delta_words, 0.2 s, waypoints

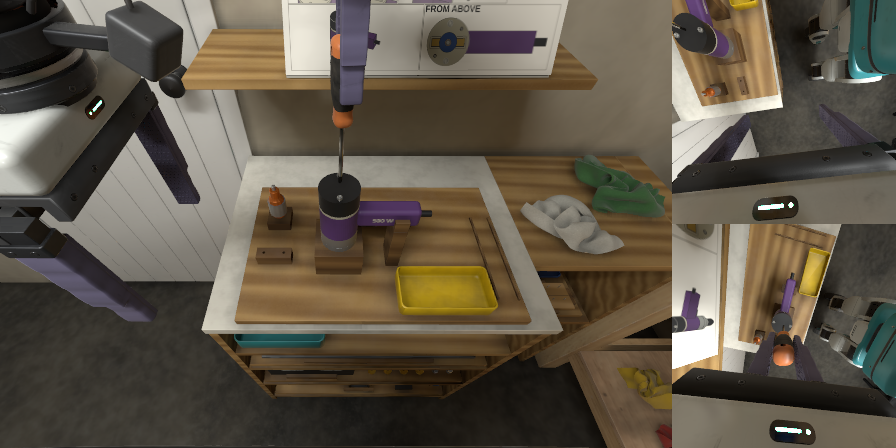R 15 174 339, 0 100 0, 8 0 -100, 33. L -173 257 175, 0 100 0, -1 0 -100, 128. Base. Head 0 52. Camera 563, 0 79 62, 100 0 0

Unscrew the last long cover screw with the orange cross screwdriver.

R up 1 away 1 cw 29 close 33 L right 0 B500500500 E500499
